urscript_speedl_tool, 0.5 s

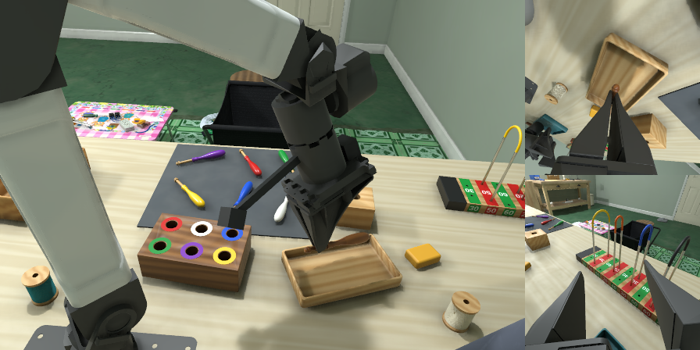R 543 303 412, -58 12 81, 77 -24 59, 75. L 84 357 349, 41 91 -10, -40 28 87, 4. Camera 429, 2 58 81, 100 -3 0

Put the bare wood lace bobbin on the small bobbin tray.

speedl(in_tool([0.000, 0.000, 0.000, 0.00, 0.00, 0.00]), a=5) # right
rq_move(0) # right
speedl(in_tool([0.015, 0.010, 0.036, -0.03, -0.01, 0.10]), a=5) # left
rq_move(255) # left
